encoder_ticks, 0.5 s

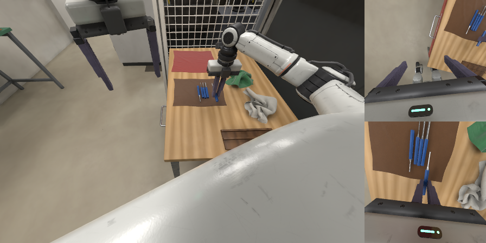R joints 60 57 -52 87 74 -101 46, 488 -394 937, -1 1 -100, -39 -92 0, 13. L joints 115 0 -94 64 114 -98 65, 472 -41 1148, 0 0 -100, 0 -100 0, 128. Torso joints 402. Base. Head -26 54. Camera 134 -32 1361, 52 -25 -81, -44 -90 0
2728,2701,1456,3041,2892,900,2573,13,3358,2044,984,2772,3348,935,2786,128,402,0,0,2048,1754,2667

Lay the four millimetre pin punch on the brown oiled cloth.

2829,2497,1415,2657,2799,940,2404,7,3358,2045,984,2773,3348,935,2787,128,402,0,0,2048,1755,2667
